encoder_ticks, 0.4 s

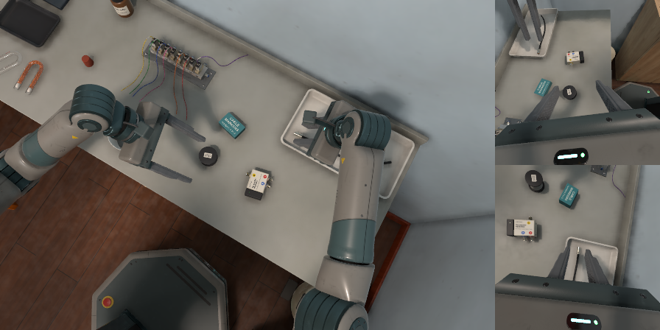R joints 63 7 -50 54 -115 85 -72, 764 -5 79, 2 39 -92, 96 25 12, 37. L joints 20 29 -14 124 -119 95 -23, 534 153 112, 25 -56 -79, -91 -41 0, 92. Torso joints 843. Camera 474 -73 940, 16 14 -98, 66 -75 0
2760,2131,1480,2662,737,3019,1227,37,2272,2374,1886,3459,689,3133,1787,92,843

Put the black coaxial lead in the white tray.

2751,2188,1489,2829,759,3088,1326,60,2272,2374,1885,3458,688,3133,1787,92,843
